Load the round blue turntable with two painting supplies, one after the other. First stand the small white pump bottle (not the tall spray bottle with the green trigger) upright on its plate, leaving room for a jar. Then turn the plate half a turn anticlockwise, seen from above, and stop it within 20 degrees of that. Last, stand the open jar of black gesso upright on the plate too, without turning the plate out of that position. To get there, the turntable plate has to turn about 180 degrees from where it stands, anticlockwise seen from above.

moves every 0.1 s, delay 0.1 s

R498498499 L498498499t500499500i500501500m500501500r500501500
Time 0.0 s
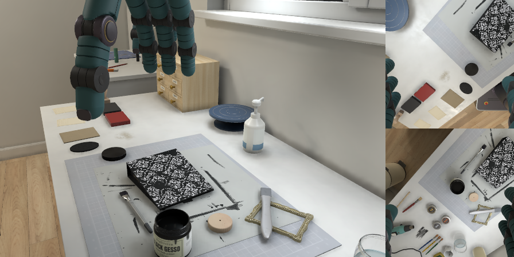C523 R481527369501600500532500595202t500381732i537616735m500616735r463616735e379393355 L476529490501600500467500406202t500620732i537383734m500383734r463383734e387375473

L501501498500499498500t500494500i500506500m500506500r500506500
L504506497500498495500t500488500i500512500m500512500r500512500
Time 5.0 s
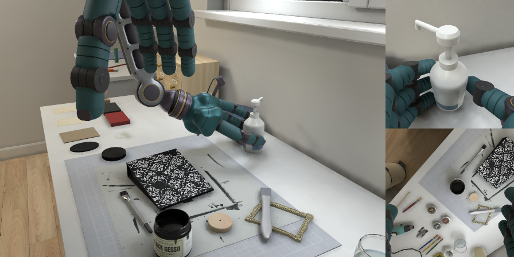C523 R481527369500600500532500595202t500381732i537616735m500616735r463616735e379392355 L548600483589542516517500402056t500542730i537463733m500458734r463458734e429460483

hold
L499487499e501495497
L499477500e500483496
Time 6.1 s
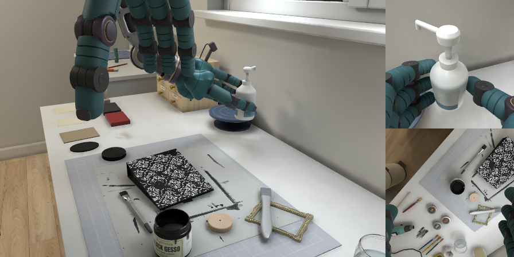C523 R481527369500600500532500595202t500381732i537616735m500616735r463616735e379393355 L542579501589543512513500401056t500542731i537463733m500458734r463458734e419439496

L485503542500502499500
L486504537e490512519
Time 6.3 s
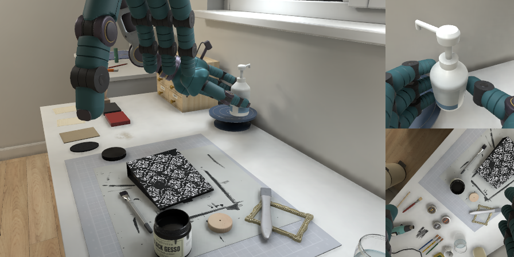C523 R481527369500600500532500595202t500381732i537616735m500616735r463616735e379393355 L539580511590543510511500401056t500542731i537463733m500458734r463458734e415440502

R498498498 L488505530
L492503521
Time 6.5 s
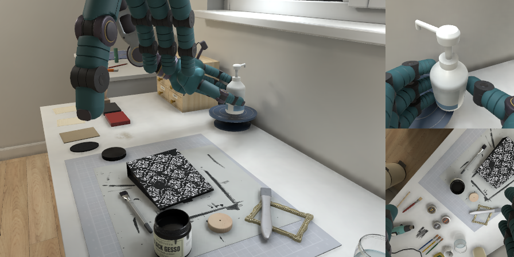C523 R481527369501600500532500595202t500381732i537616735m500616735r463616735e379393355 L537581519590543509510500401056t500542731i537463733m500458734r463458734e413442507

L495501511
hold
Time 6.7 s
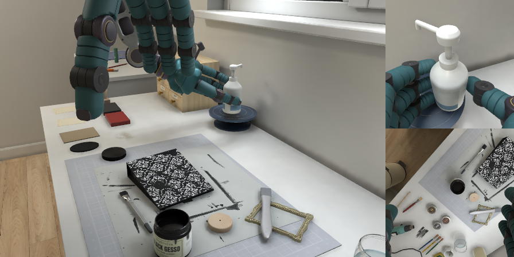C523 R481527369501600500532500595202t500381732i537616735m500616735r463616735e379392354 L535583524590542509510500400056t500542731i537463733m500458734r463458734e411443509

hold
hold
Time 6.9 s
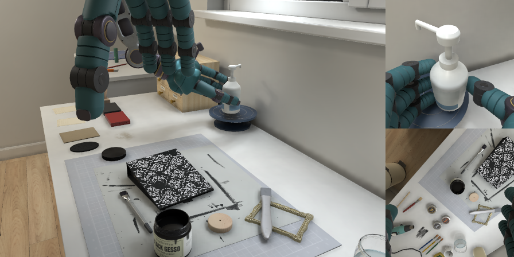C523 R481527369501600500532500595202t500381732i537616735m500616735r463616735e379392354 L535583525590542509510500400056t500542731i537463733m500458734r463458734e411444510

hold
R498498500 L499497499
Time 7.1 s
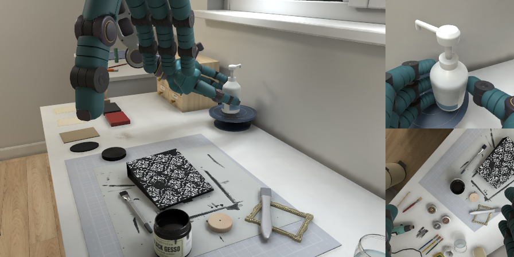C523 R481527369501600500532500595202t500381732i537616735m500616735r463616735e379392354 L535583525590542509510500401056t500542731i537463733m500458734r463458734e411444510

L499497498
hold
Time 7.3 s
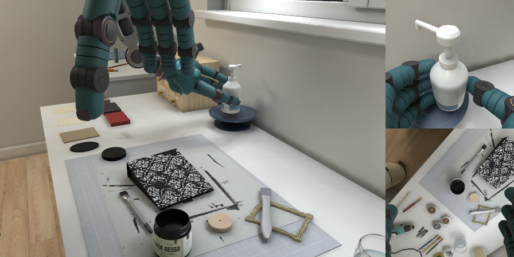C523 R481527369500600500532500595202t500381732i537616735m500616735r463616735e379392355 L535583525590542509510500401056t500542731i537463733m500458734r463458734e411444510

hold
hold
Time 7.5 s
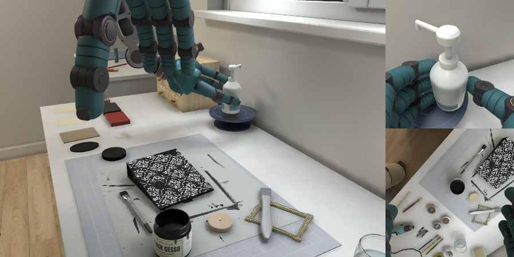C523 R481527369501600500532500595202t500381732i537616735m500616735r463616735e379392355 L535583525590542509510500401056t500542731i537463733m500458734r463458734e411444510

L499498499
L499500499
R499498499 L498502499
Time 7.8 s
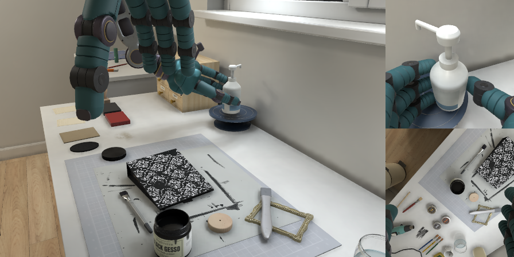C523 R481527369501600500532500595202t500381732i537616735m500616735r463616735e379392355 L535583525590542509510500401056t500542731i537463733m500458734r463458734e412444509

L498502499
L498502498
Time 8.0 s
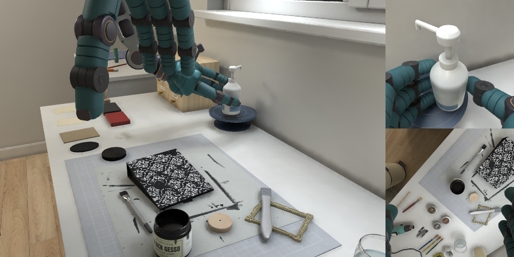C523 R481527369501600500532500595202t500381732i537616735m500616735r463616735e379392355 L535584525590542509510500401056t500542731i537463733m500458734r463458734e412445510

L498502498
L498502499
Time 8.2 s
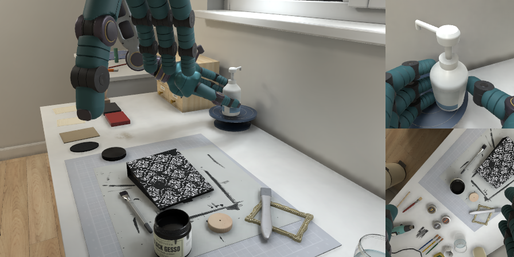C523 R481527369500600500532500595202t500381732i537616735m500616735r463616735e379393354 L535585524590542509510500401056t500542731i537463733m500458734r463458734e412446510

L498502500
L499502499
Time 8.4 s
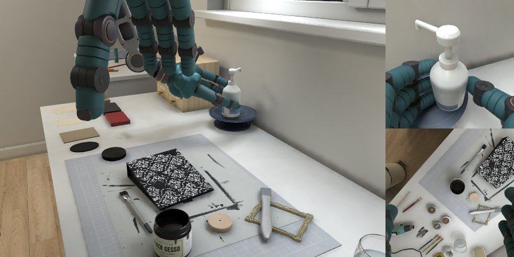C523 R481527369501600500532500595202t500381732i537616735m500616735r463616735e379393354 L535587524590542509510500401056t500542731i537463733m500458734r463458734e412447510

L499501499
L498497499
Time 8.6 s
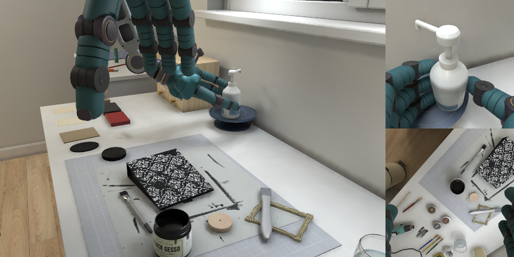C523 R481527369501600500532500595202t500381732i537616735m500616735r463616735e379393354 L535587524590542509510500401056t500542731i537463733m500458734r463458734e412448510

hold
hold
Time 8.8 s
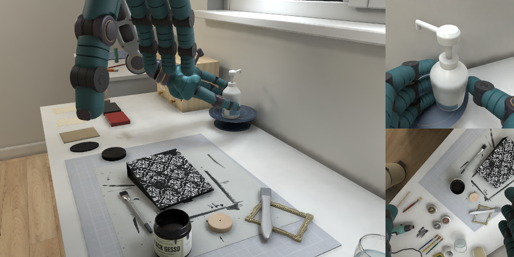C523 R481527369501600500532500595202t500381732i537616735m500616735r463616735e379393355 L535587524590542509510500401056t500543731i537463733m500458734r463458734e412448510

Lt500481496i500507498
hold
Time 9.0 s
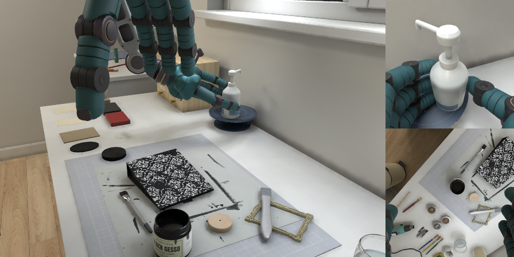C523 R481527369500600500532500595202t500381732i537616735m500616735r463616735e379393355 L535587524590542509510500401056t500543731i537463733m500458734r463458734e412448510

hold
L499496499t500483496i500506498m500511498r500511498
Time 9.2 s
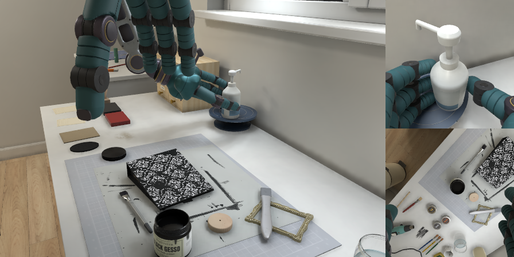C523 R481527369501600500532500595202t500381732i537616735m500616735r463616735e379393355 L535587524590542509510500401056t500543731i537464733m500458734r463459734e412448510

Lt500493498i500502499m500505499r500505499
Lt500500499i500499500m500499500r500499500
Lt500501500i500499500m500499500r500499500
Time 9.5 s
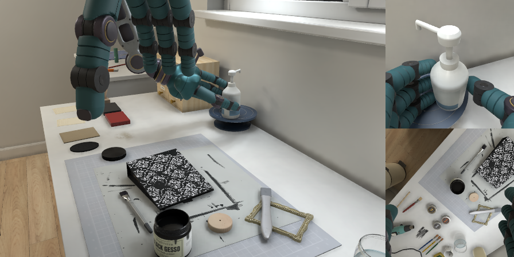C523 R481527369500600500532500595202t500381732i537616735m500616735r463616735e379393355 L535587524590543509510500401057t500543731i537463733m500458734r463458734e412448510

L499497500t500501500i500498500m500498500r500498500
L499497500t500502500i500497500m500498500r500498500
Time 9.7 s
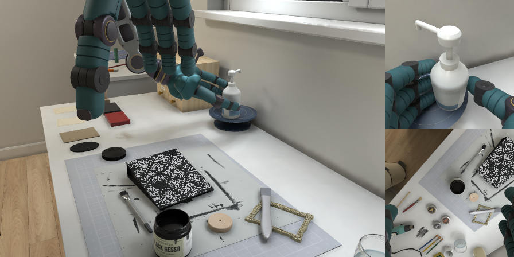C523 R481527369500600500532500595202t500381732i537616735m500616735r463616735e379393355 L535587524590542509510500401060t500545731i537462733m500457734r463457734e412447510

Lt500504500i500494500m500495500r500495500
Lt500512500i500487501m500490500r500490500
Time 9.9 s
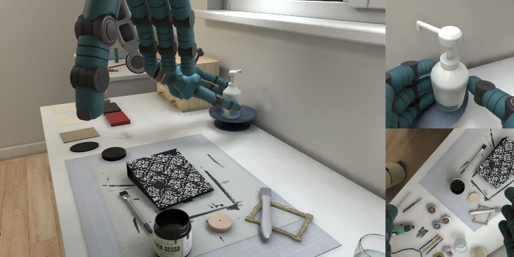C523 R481527369501600500532500595202t500381732i537616735m500616735r463616735e379393354 L535587524590542509510500401061t500545731i537461733m500456734r463456734e412448510

Lt500514500i500484501m500488500r500488500
Lt500511500m500491500
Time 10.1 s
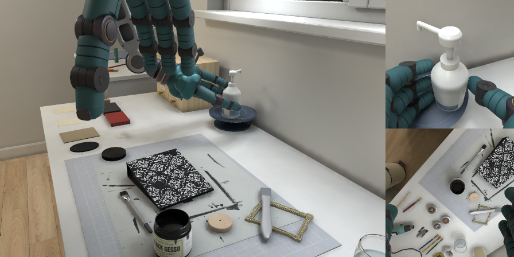C523 R481527369501600500532500595202t500381732i537616735m500616735r463616735e379393355 L535587524590542509510500401068t500549731i537457733m500452734r463452734e412448510

hold
Lt500497500i500502500m500503500r500503500
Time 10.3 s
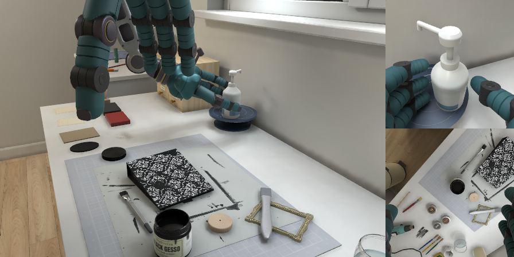C523 R481527369501600500532500595202t500381732i537616735m500616735r463616735e379393355 L535587524590542509510500401084t500557731i537446734m500445734r463445734e412448510

Lt500497500i500502500m500501500r500502500
Lt500490499i500505500m500505500r500505500
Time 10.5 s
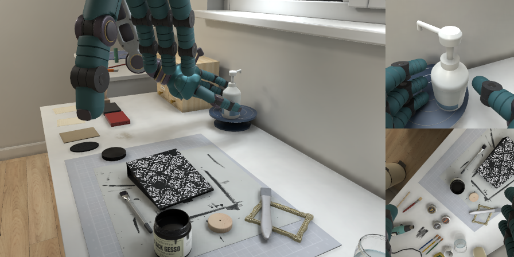C523 R481527369501600500532500595202t500381732i537616735m500616735r463616735e379393355 L535587524590542509510500401086t500559731i537445734m500444734r463444734e412448510

Lt500497500i500502500m500503500r500503500
Lt500494500i500504500m500504500r500504500
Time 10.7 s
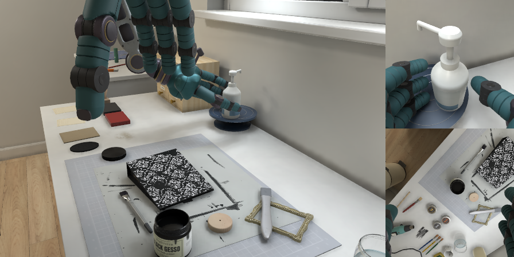C523 R481527369501600500532500595202t500381732i537616735m500616735r463616735e379393355 L535587524590542509510500401079t500554731i537448734m500447734r463447734e412448510

Lt500501501i500501500m500501500r500501500
L498497499t500504500i500498500m500498500r500498500
